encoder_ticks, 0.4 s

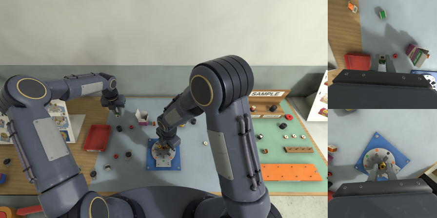R joints -40 54 -15 112 -12 26 88, 377 -18 878, 0 0 -100, -74 -67 0, 25. L joints 20 54 24 79 -48 58 23, 562 254 901, -1 0 -100, -1 -100 0, 18. Torso joints 584. Base. Head 0 52. Camera 49 1 1591, 61 0 -79, 0 -100 0
1594,2659,1872,3321,1911,2341,3054,25,2275,2662,2318,2944,1502,2712,2313,18,584,0,0,2048,2049,2640

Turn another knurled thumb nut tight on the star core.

1710,2644,2012,3321,1672,2380,2623,25,2275,2662,2318,2945,1502,2713,2313,9,584,0,0,2048,2048,2640
